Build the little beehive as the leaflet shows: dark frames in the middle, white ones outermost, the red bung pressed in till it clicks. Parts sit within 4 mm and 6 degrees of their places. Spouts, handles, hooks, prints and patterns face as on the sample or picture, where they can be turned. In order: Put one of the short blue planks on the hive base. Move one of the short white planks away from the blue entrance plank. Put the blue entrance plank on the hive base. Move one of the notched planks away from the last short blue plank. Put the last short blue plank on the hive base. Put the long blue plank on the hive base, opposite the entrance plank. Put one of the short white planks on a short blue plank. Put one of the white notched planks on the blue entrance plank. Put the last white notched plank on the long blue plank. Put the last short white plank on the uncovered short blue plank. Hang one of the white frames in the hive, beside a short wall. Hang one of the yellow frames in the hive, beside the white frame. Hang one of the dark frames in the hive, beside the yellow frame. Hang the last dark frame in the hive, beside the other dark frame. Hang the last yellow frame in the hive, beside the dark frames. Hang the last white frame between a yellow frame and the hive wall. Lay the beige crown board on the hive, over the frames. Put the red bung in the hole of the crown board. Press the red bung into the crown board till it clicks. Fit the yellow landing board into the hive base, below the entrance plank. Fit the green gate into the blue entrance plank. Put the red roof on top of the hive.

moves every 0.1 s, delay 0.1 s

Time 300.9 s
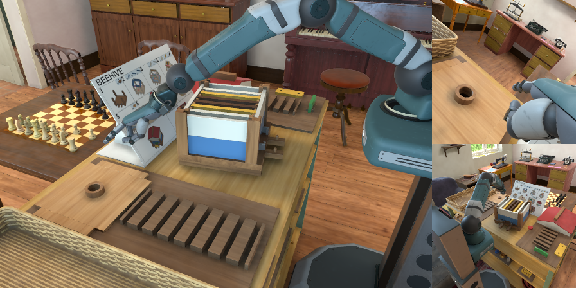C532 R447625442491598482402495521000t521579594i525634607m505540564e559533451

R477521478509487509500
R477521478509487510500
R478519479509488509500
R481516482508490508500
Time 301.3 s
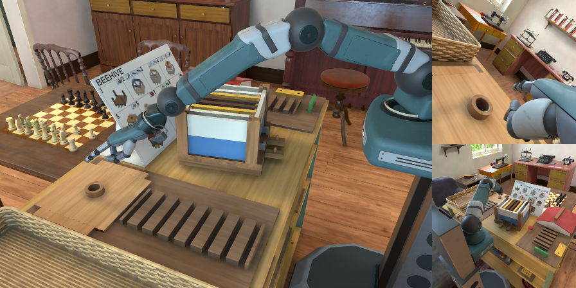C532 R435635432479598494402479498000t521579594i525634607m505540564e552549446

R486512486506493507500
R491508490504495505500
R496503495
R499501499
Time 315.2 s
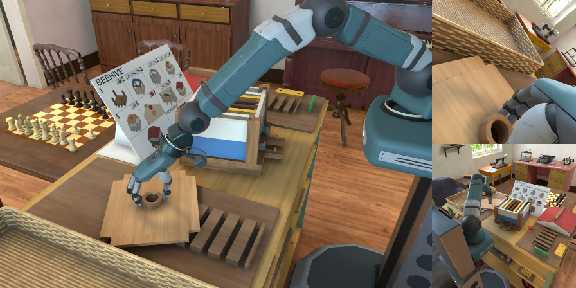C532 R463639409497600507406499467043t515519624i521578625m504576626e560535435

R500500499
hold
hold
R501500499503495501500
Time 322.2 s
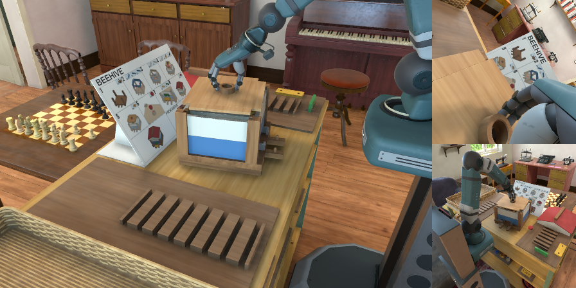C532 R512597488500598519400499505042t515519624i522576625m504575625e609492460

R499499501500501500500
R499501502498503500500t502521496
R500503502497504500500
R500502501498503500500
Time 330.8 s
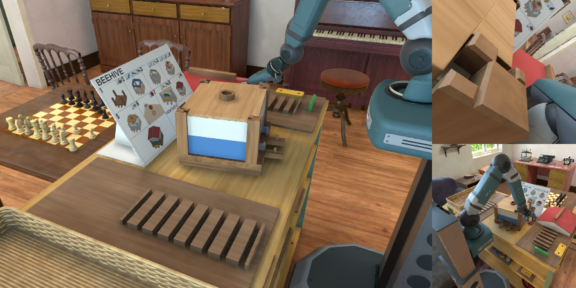C532 R543629535506599512416499555035t515522624i521572625m504571625e592498491

R500478500e500478500
R500478500e500478500
R501478500e500479500
R500480500e500479501
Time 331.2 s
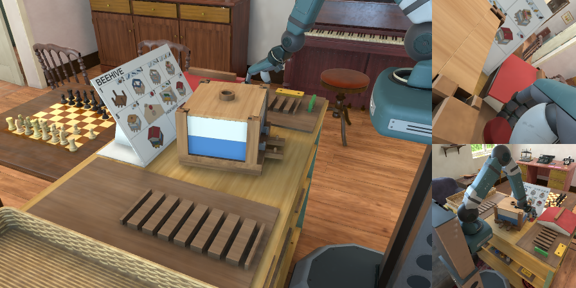C532 R543618535506599512416499555035t515522624i521572625m504571625e593486491

R500479500e500479500
R500480500e500479500
R500480500e500480501
R500479500e500479500
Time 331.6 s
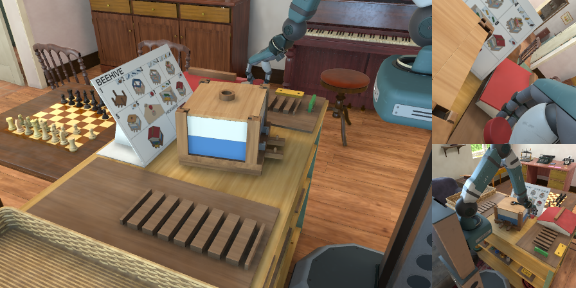C532 R543610535506599512416499555035t515522624i521572625m504571625e592478491

R500479500e500479500
R500478500e500479500
R500480500e500479501
R500479500e500479500
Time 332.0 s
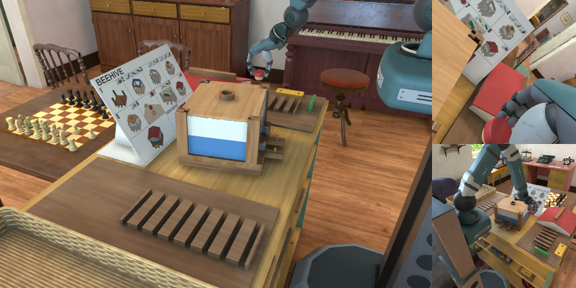C532 R543600535506599512416499555035t515522624i521572625m504571625e592468491

R500478500e501479500
R500479500e500479500
R501480500e499480501
R500479500e500479500
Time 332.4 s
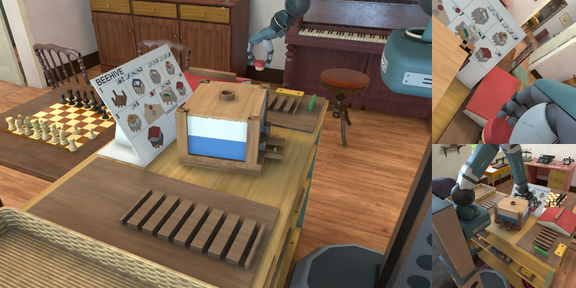C532 R543592535506599512416499555035t515522624i521572625m504571625e592459491

R500479500e500479500
R500480500e500480500
R500480500e500480500
R500480500e500480500
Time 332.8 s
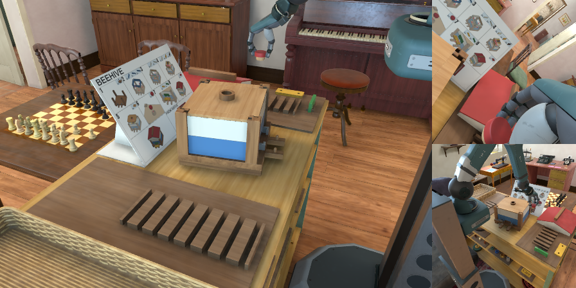C532 R543583535506599512416499555035t515522624i521572625m504571625e592451491

R500480500e500480500
R500481500e499481501
R500483500e498482502
R500487500e497485503
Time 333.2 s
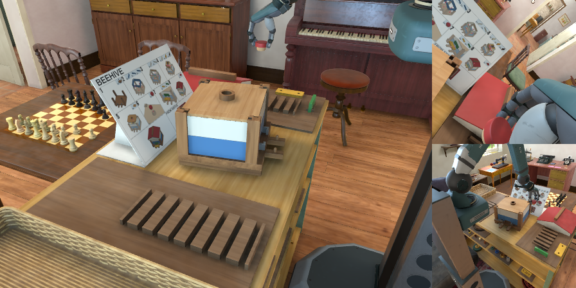C532 R543575535506599512416499555035t515522624i521572625m504571625e592442491

R500492500e498490502
R500496500
hold
hold
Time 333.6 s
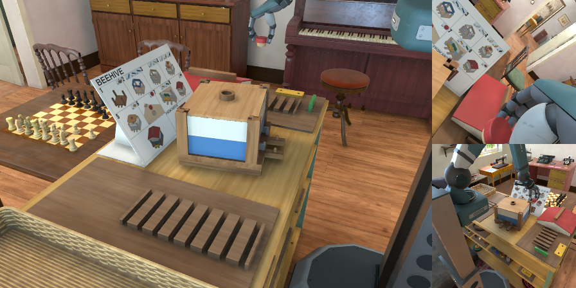C532 R543573535506599512416499555035t515522624i521572625m504571625e591440492

hold
R495502492500498500500
R489506482500495500500
R481510471500492500500
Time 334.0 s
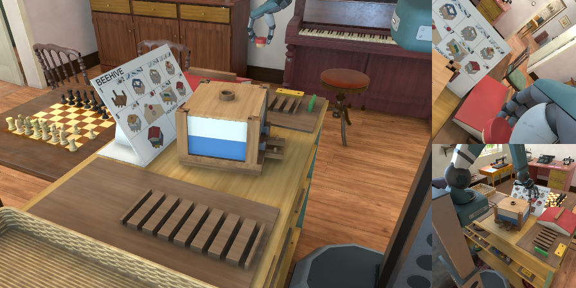C532 R541574532506599512415499552035t515522624i521572625m504571625e590441491

R476513462500490500500
R473515457500488500500
R472515456500488501500
R472515456500488501500
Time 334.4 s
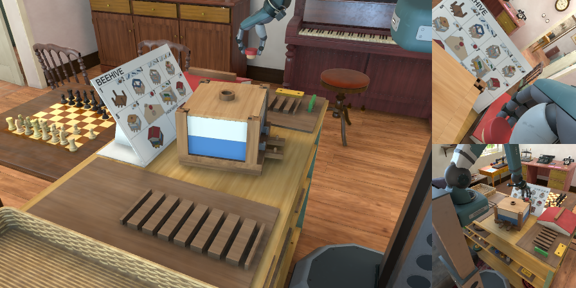C532 R530580516504599513407499538035t515522624i521572625m504571625e581445486

R472515455500488501500
R472515455500488500500
R472515456499489500500
R475514461499490500500
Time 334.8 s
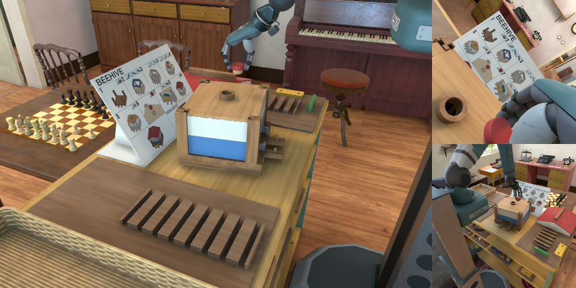C532 R518587498502599514402499521035t515522624i521572625m504571625e571451478

R480513467500492501500
R488513479500495501500
R494513489
R498509496500499500500
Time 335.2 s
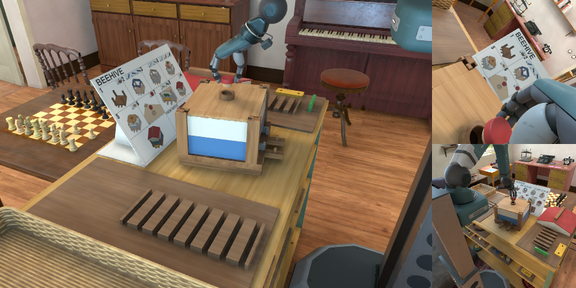C532 R512593489500599514401498513035t515522624i521572625m504571625e565456474

hold
hold
R501499499
R501500500
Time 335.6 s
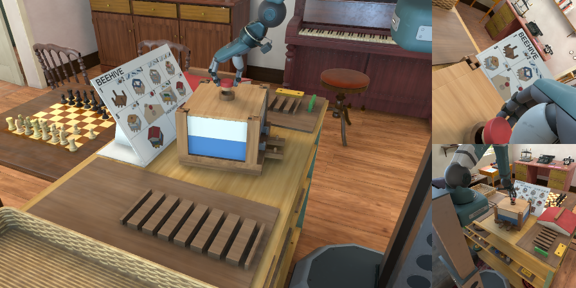C532 R512593488500599514401498512035t515522624i521572625m504571625e565457474

R501504500
R501508500499501501500
R500509500
R500508500
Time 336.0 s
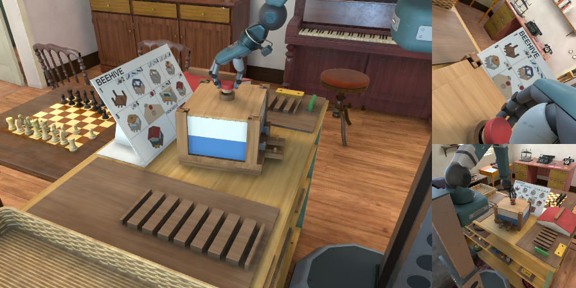C532 R512596488499599513401497514035t515522624i521572625m504571625e564459474

R500507500
R500506500
hold
R501504500m501497500
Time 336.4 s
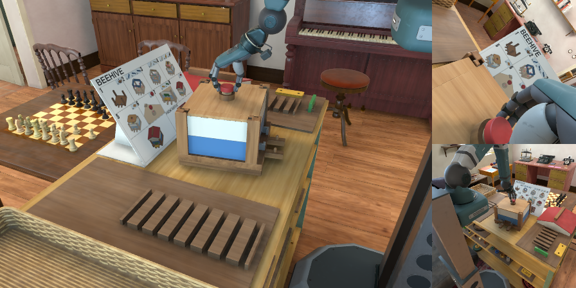C532 R512598488499599513401497514035t515522624i521572625m504571625e563461474

hold
hold
R501501500t500506499i500496500m500499500
R501500500t500499500i500499500m499500500
R500500500t500498500i500502500m500502500
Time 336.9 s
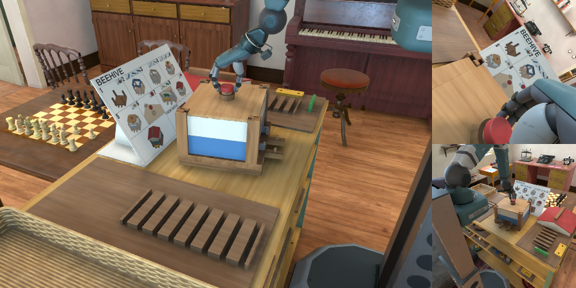C532 R512597488499599513401497514036t515521624i521573626m504572625e563461474

Rt500496500i500504500m500504500
Rt500493500i500507500m500508500
R500500500500500500500m500506500
Rt500496500
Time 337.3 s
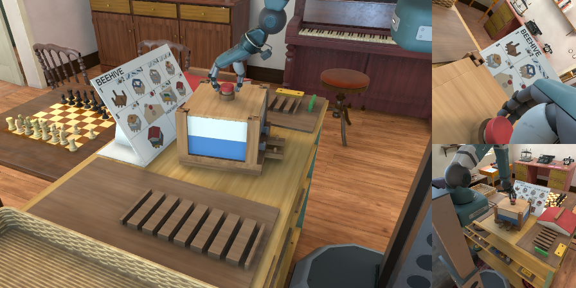C532 R512598488499599513401497514049t515515624i522579625m504579625e563461474

R500499500t500499500
R500494500
R500489501499501500500
R501489501499502501500
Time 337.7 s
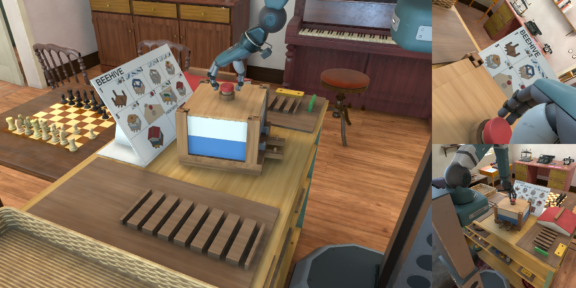C532 R512595488499599513401497514051t515513624i522580625m504580625e564459474

R501492501498503502500
R500495500
hold
R500500500
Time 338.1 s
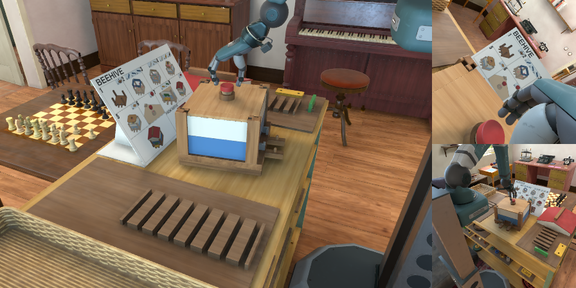C532 R512593488498599511402496517051t515513624i522580625m504580625e565457474

hold
Rt500507500i500494500m500494500
Rt500513500i500488500m500488500
Ri500488500m500488500
Rt500511500i500487500m500487500
Rt500511500i500489500m500489500
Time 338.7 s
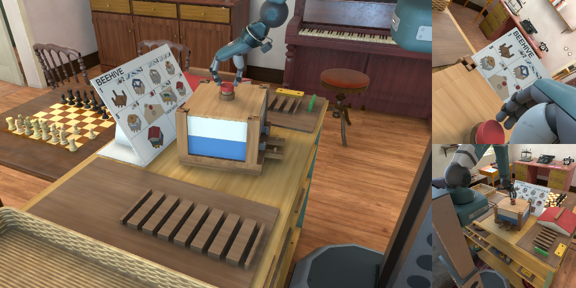C532 R512593488498599511402496517028t515525625i522568626m504568626e565457474

Rt500497500i500494500m500501500
Rt501508498i499494498m501496498
Rt503525491i499484493m501490495
Rt505537484i498476489m501486494
